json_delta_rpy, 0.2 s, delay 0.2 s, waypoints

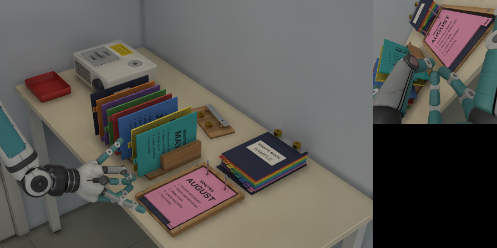R 579 -512 847, 90 -23 -37, -27 38 -88, 12, tips 0 -14 146, 112 -37 130, 8 12 147, -8 11 147, -109 -35 133. Base. Camera 1 -1399 1756, 54 62 -57, 76 -65 1

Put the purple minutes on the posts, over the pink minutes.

{"arm": {"position": {"x": 0.6, "y": 11.6, "z": 6.6}, "rotation": {"roll": 8.8, "pitch": -1.8, "yaw": -1.4}, "grip": 0.07, "thumb": {"thumb_x": 0.0, "thumb_y": -0.1, "thumb_z": 0.0}, "index": {"index_x": 0.0, "index_y": -0.1, "index_z": 0.0}, "middle": {"middle_x": 0.0, "middle_y": -0.2, "middle_z": 0.0}, "ring": {"ring_x": 0.0, "ring_y": -0.2, "ring_z": 0.0}, "little": {"little_x": -5.3, "little_y": -1.4, "little_z": -4.8}}, "base": {"forward": 0.1, "left": -0.5, "turn_left": 0.0}}
